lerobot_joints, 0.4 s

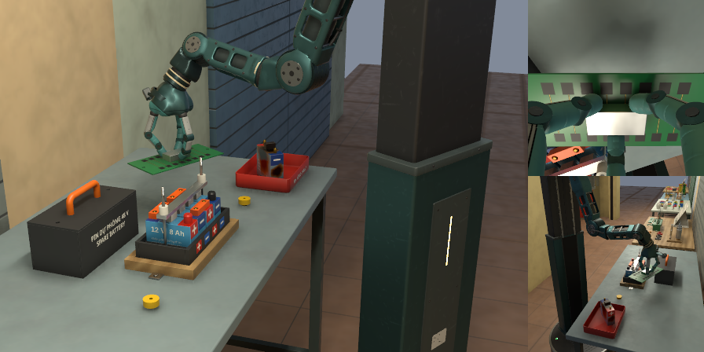R joints -17 13 88 29 -74 132, 471 170 936, -1 0 -100, -44 -90 0, 35, tips 0 -24 151, 21 12 151, -26 15 153. Torso joints 841. Base. Camera -842 1039 1450, 71 -62 -35, -66 -75 0
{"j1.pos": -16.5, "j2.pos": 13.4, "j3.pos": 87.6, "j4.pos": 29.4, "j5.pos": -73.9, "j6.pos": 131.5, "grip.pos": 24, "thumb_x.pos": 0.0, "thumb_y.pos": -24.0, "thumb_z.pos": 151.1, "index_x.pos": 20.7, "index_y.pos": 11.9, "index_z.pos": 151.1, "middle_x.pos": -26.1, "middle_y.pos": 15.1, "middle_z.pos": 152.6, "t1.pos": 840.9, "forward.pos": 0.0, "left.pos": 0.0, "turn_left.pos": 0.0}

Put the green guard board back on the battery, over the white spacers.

{"j1.pos": -23.8, "j2.pos": 10.5, "j3.pos": 105.0, "j4.pos": 30.3, "j5.pos": -89.3, "j6.pos": 135.8, "grip.pos": 14, "thumb_x.pos": 0.0, "thumb_y.pos": -19.1, "thumb_z.pos": 149.3, "index_x.pos": 13.6, "index_y.pos": 7.5, "index_z.pos": 148.3, "middle_x.pos": -14.7, "middle_y.pos": 7.8, "middle_z.pos": 148.3, "t1.pos": 840.9, "forward.pos": -0.1, "left.pos": 0.0, "turn_left.pos": 0.0}
